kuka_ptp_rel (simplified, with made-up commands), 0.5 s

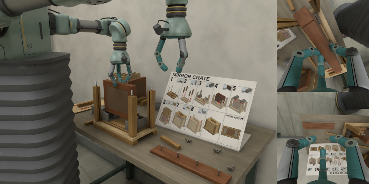R joints 101 17 -93 68 -119 115 84, 596 -92 1160, 0 0 -100, -34 94 0, 41, tips 0 -28 146, 25 14 146, -25 14 147. L joints 88 47 -93 128 -125 102 -82, 386 186 1045, -2 -4 -100, -66 -75 5, 20, tips 0 27 147, 8 -11 141, -7 -12 141. Torso joints 486. Base. Camera 508 -770 1261, -4 96 -26, 100 4 -1

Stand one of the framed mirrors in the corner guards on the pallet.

L: PTP_REL {A1 -1.53, A2 0.07, A3 -0.61, A4 -0.56, A5 -0.76, A6 -1.20, A7 -0.01}
L: GRIP(5.4)
